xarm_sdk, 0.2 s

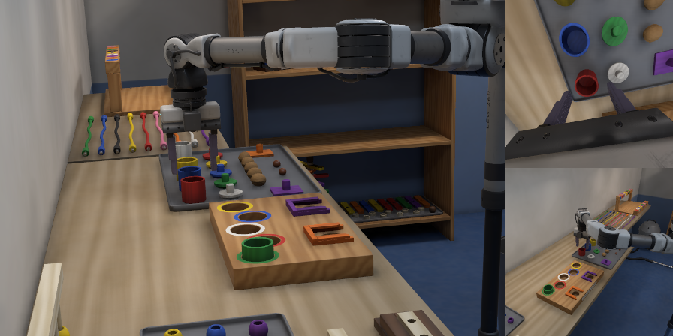R 805 -19 76, 0 1 -100, -100 0 0, 66. Base. Camera 920 1574 481, -14 -96 -25, -99 15 -5
arm.set_servo_cartesian([805.0, -19.3, 75.7, 179.8, 0.6, -89.8])
arm.set_gripper_position(510)
base.move(0.0, 0.0, 0.0)

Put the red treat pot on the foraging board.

arm.set_servo_cartesian([805.2, -20.5, 74.2, 179.9, 0.4, -89.9])
base.move(-0.1, 0.1, 0.0)
